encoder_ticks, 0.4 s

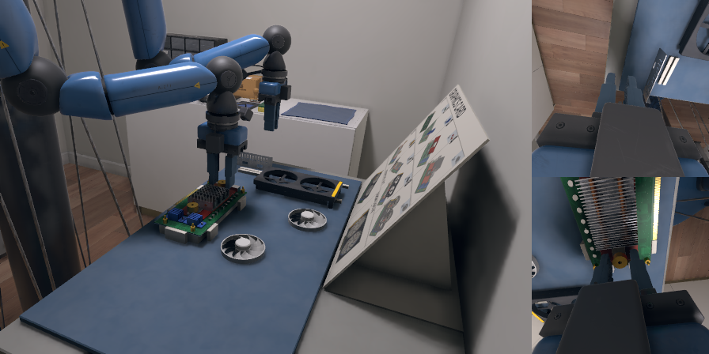R joints -44 12 88 0 -100 131, 389 82 912, 0 1 -100, -100 -4 0, 29. L joints 26 0 112 0 -112 -26, 390 367 967, 0 0 -100, 0 -100 0, 17. Torso joints 802. Base. Camera 738 -577 1253, -32 86 -41, 93 37 6
1550,2180,3051,2052,914,3542,29,2345,2047,3328,2050,771,1755,17,802,0,0,2048

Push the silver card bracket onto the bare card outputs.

1567,2147,3146,2050,881,3491,0,2272,1992,3346,2049,808,1828,17,802,0,0,2048
